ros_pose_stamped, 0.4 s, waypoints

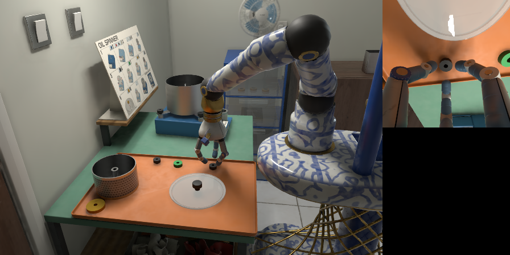R 380 80 46, 0 -1 -100, 79 -62 1, 36, tips 0 -26 147, 22 13 147, -23 13 146. Base. Camera 280 945 594, 17 -88 -44, -98 -18 -4
pose: {position: {x: 0.3802, y: 0.0800, z: 0.0457}, orientation: {x: 0.899, y: 0.437, z: 0.000, w: 0.004}}
gripper: {position: 0.0359}
thumb: {thumb_x: 0.0000, thumb_y: -0.0259, thumb_z: 0.1468}
index: {index_x: 0.0224, index_y: 0.0128, index_z: 0.1468}
middle: {middle_x: -0.0226, middle_y: 0.0131, middle_z: 0.1463}
base: {forward: 0.0000, left: 0.0000, turn_left: 0.000}

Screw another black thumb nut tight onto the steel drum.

pose: {position: {x: 0.3779, y: 0.0816, z: 0.0197}, orientation: {x: 0.901, y: 0.434, z: -0.002, w: 0.002}}
gripper: {position: 0.0252}
thumb: {thumb_x: 0.0000, thumb_y: -0.0199, thumb_z: 0.1468}
index: {index_x: 0.0174, index_y: 0.0098, index_z: 0.1468}
middle: {middle_x: -0.0187, middle_y: 0.0111, middle_z: 0.1463}
base: {forward: 0.0001, left: -0.0001, turn_left: 0.001}
